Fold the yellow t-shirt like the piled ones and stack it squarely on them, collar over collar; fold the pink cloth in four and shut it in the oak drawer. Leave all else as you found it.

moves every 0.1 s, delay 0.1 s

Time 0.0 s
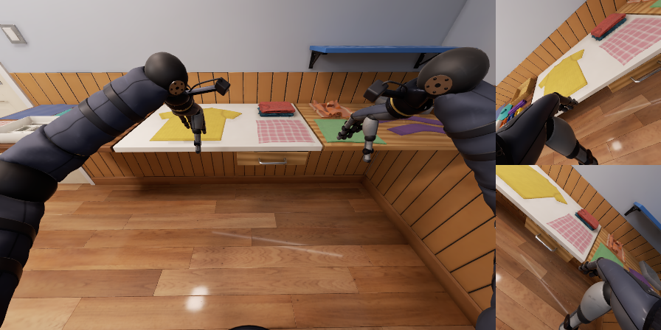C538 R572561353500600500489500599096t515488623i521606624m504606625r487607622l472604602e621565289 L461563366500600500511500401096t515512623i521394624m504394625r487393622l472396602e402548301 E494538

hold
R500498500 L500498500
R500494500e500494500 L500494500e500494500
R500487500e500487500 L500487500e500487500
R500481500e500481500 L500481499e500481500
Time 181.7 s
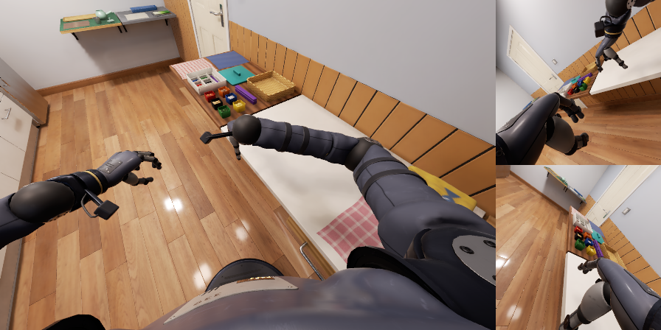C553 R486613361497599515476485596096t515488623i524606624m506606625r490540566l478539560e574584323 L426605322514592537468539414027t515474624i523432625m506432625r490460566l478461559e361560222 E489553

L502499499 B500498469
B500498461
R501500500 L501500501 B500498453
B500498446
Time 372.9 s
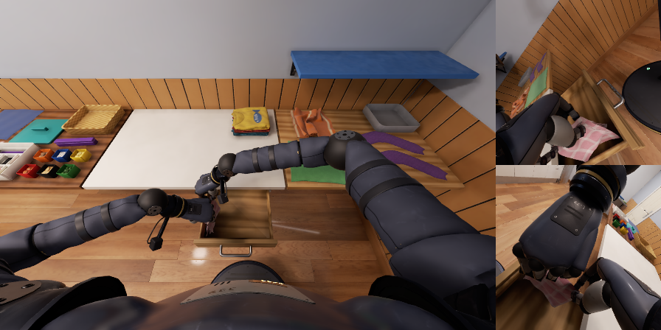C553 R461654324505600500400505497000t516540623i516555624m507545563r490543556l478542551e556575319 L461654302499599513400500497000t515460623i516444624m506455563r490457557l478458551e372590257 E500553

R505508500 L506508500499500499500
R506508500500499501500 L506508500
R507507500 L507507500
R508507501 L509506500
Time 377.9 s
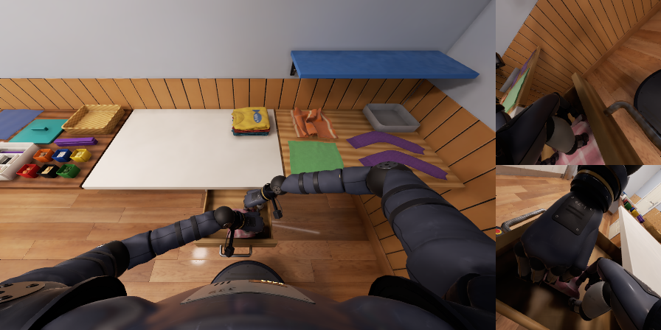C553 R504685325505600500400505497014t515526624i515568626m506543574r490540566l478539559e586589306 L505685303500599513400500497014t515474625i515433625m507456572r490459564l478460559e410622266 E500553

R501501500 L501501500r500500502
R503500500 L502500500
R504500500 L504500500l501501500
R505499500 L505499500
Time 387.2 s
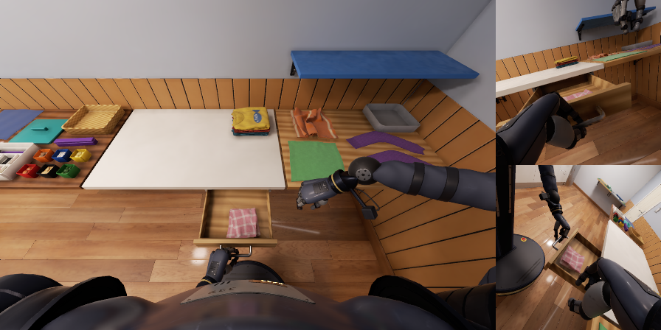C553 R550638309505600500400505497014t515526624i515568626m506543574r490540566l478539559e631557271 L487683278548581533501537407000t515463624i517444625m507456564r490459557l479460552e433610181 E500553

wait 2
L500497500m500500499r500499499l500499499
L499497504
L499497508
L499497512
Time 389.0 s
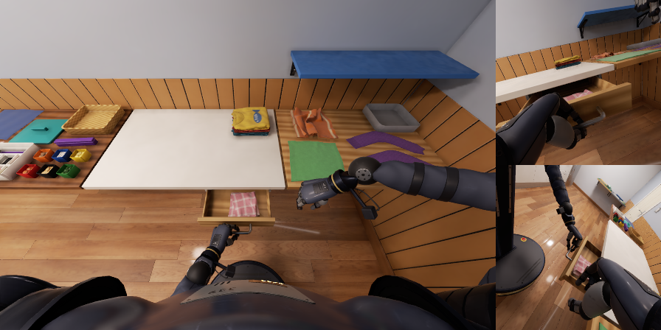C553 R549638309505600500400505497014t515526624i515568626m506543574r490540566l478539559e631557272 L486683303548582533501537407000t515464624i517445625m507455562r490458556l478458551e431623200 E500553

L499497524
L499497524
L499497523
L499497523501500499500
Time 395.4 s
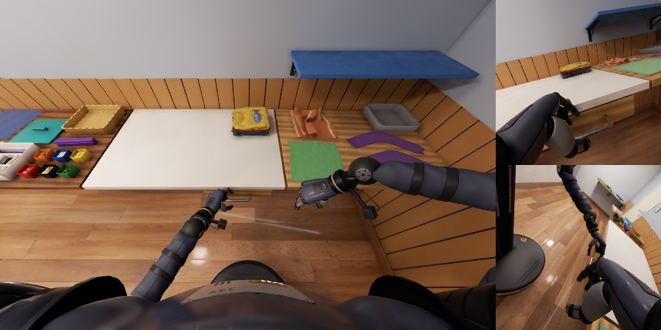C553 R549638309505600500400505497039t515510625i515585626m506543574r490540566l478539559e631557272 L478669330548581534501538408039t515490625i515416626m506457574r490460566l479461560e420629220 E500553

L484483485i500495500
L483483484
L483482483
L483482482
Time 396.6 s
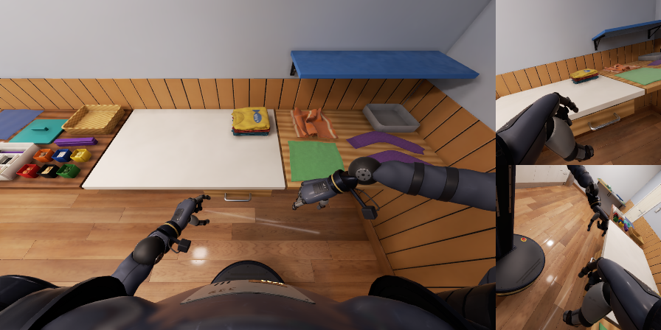C553 R550638309505600500400505497047t515504624i515589625m506543574r490540566l478539559e631557272 L459650311548581534501538408047t515495625i515411626m506457574r490460566l479461560e400612201 E500553

hold
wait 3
L499501500
L499502500
hold
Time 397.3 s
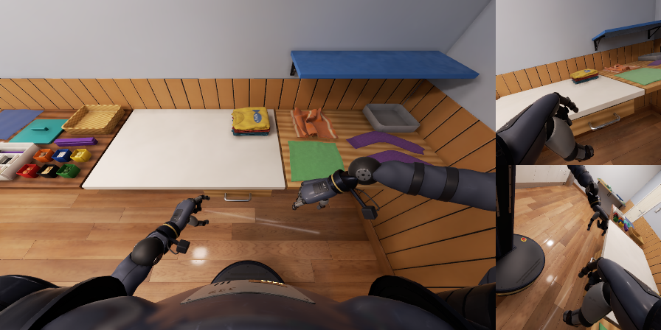C553 R549638309505600500400505497047t515504624i515589625m506543574r490540566l478539559e631557272 L459650311548581534501538408047t515495625i515411626m506457574r490460566l479461560e400612201 E500553

hold
hold
hold
hold
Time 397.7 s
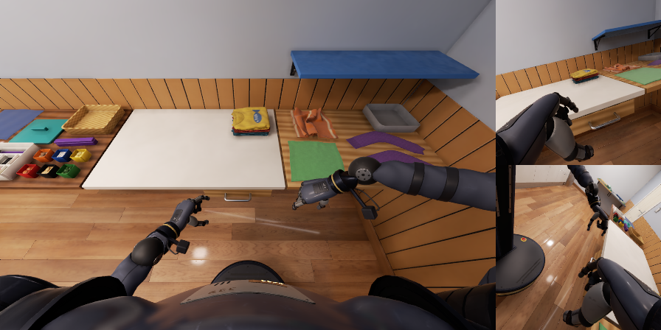C553 R549638309505600500400505497047t515504624i515589625m506543574r490540566l478539559e631557272 L459650311548581534501538408047t515495625i515411626m506457574r490460566l479461560e400612201 E500553

hold
hold
hold
hold
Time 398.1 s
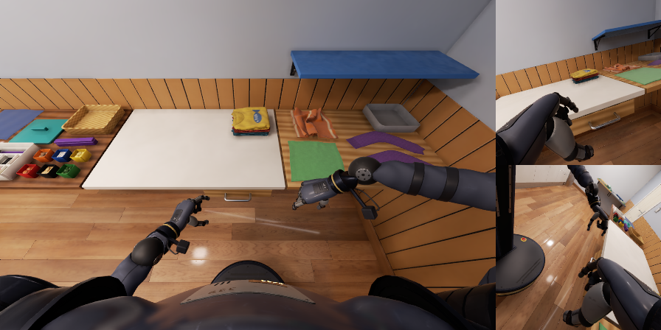C553 R549638309505600500400505497047t515504624i515589625m506543574r490540566l478539559e631557272 L459650311548581534501538408047t515495625i515411626m506457574r490460566l479461560e400612201 E500553

done
